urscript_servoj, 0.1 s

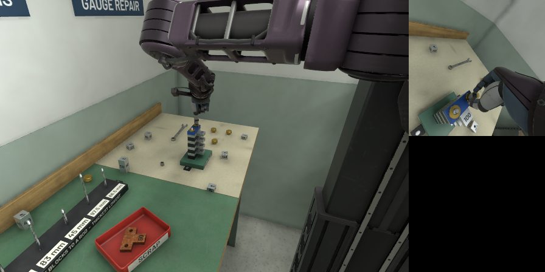R joints 92 95 118 87 -61 -28 -46, -298 -536 1004, 0 0 -100, -93 -36 0, 8, tips 11 25 105, 13 54 106, 6 38 53, -9 35 47, -18 35 42. Torso joints 818. Base. Camera 413 -270 1344, -84 -28 -47, -32 95 2
servoj([1.6057, 1.6645, 2.0618, 1.5226, -1.0685, -0.4970, -0.7995])
rq_move(230)
set_thumb([0.011, 0.025, 0.105])
set_index([0.013, 0.054, 0.106])
set_middle([0.006, 0.038, 0.053])
set_ring([-0.009, 0.035, 0.047])
set_little([-0.018, 0.035, 0.042])
set_torso([0.818])
set_base([0.000, 0.000, 0.0000])

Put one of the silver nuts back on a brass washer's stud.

servoj([1.6056, 1.6646, 2.0618, 1.5232, -1.0679, -0.4973, -0.8004])
rq_move(206)
set_thumb([0.012, 0.019, 0.105])
set_index([0.012, 0.059, 0.106])
set_middle([0.006, 0.036, 0.058])
set_ring([-0.009, 0.035, 0.051])
set_little([-0.018, 0.034, 0.047])
set_base([0.000, 0.000, 0.0001])
